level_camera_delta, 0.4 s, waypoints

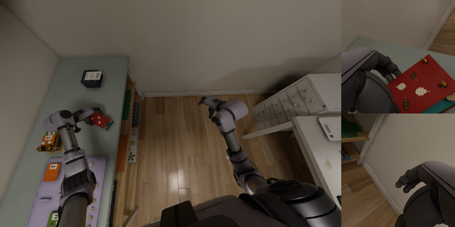R 213 638 271, 0 100 0, -44 0 90, 88, tips 15 -4 125, 25 98 125, 5 99 125, -11 40 66, -27 37 59. L -496 722 244, -1 100 1, -44 0 -90, 70, tips 15 -4 125, 24 -89 125, 5 -90 125, -12 -43 55, -28 -40 51. Base. Head -17 69. Camera 784, 0 93 36, 100 0 0

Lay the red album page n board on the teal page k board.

R501499500500500500501t500500500i500499500m500500500r500500500l500500500 L500527500500501498485t502487500i499507500m500506500r500500500l500500500 B500500500 E501500
